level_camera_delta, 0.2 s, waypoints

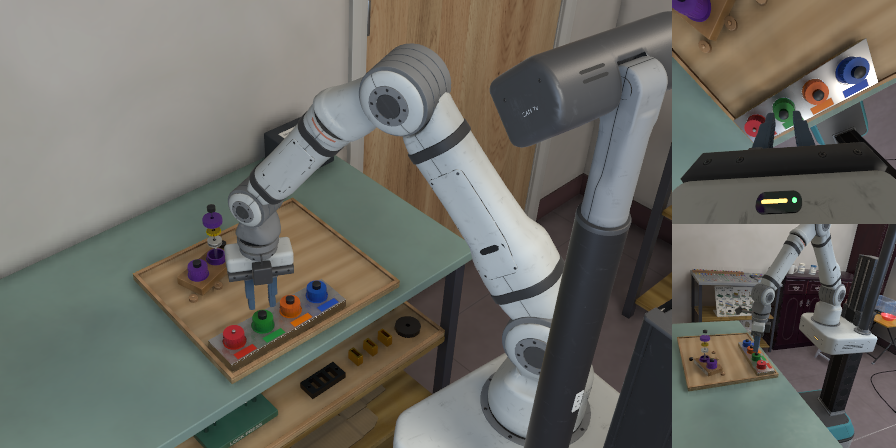R -126 1074 1120, -1 100 1, 98 0 21, 25. Base. Camera 1161, 0 63 78, 100 0 0

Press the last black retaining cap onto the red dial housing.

R497465615499550499500 B500500500
